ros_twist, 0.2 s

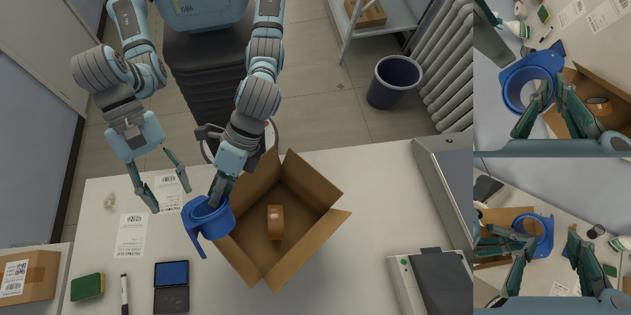R 633 -72 411, 66 22 -72, 44 -89 13, 54. L 629 5 335, 46 -46 -76, -73 29 -62, 13. Camera 782 98 844, -42 -8 -90, 8 99 -12

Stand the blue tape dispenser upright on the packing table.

right_twist: {linear: {x: 0.000, y: 0.000, z: 0.000}, angular: {x: 0.00, y: 0.00, z: 0.00}}
right_gripper: {position: 0.054}
left_twist: {linear: {x: 0.011, y: 0.195, z: 0.019}, angular: {x: 0.54, y: -0.23, z: -0.02}}
left_gripper: {position: 0.000}
